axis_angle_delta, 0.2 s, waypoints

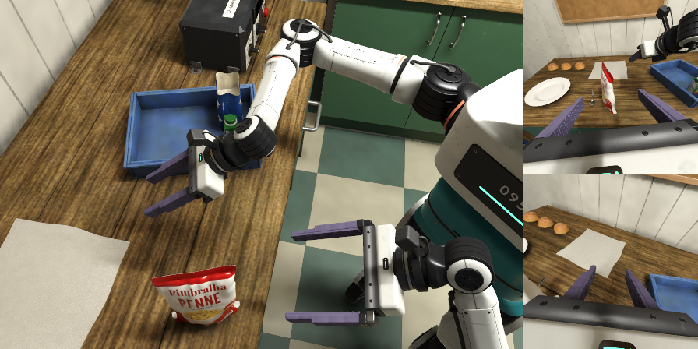R 620 -420 1076, 72 -37 -58, -45 -89 0, 70. L 488 -112 1122, 68 -58 -46, -62 -78 7, 128. Camera 676 70 1786, -31 -48 -82, -84 55 0

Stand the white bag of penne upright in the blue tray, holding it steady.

right position: -1.9 -4.4 -2.0; rotation: 0.55 0.83 -0.07 0.5
left position: 2.5 -3.0 -0.2; rotation: 0.33 0.20 0.92 8.7
